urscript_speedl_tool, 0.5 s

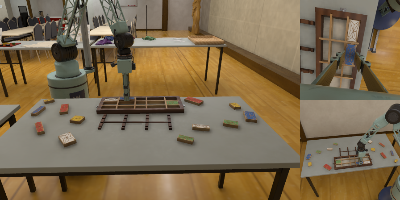R -148 532 1265, 0 100 0, -2 0 100, 43. Base. Camera 585, 0 41 91, 100 0 0

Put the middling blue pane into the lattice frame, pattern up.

speedl(in_tool([0.001, 0.000, 0.003, -0.01, 0.00, 0.00]), a=5)
rq_move(171)
set_base([0.000, 0.000, 0.000])
